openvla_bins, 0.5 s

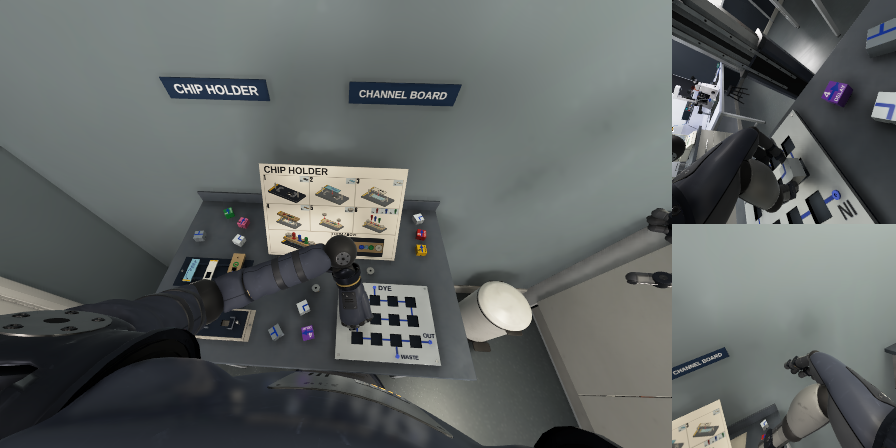R 452 32 330, -59 -26 76, 64 -73 25, 96, tips 15 -12 123, 21 106 124, 4 106 125, -13 107 122, -28 104 102. L 58 244 626, 34 46 82, 4 -88 48, 13, tips 16 -27 124, 16 -66 125, 6 -45 63, -10 -43 56, -22 -41 51. Base. Head 12 54. Camera 698, 0 -58 -81

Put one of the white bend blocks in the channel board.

128 128 128 128 128 128 255 128 128 128 128 128 128 128 128 128 128 128 128 128 128 128 130 131 128 130 136 133 1 128 128 128 128 128 128 128 128 128 128 128 128 128 128 128 128 128 128 128 128
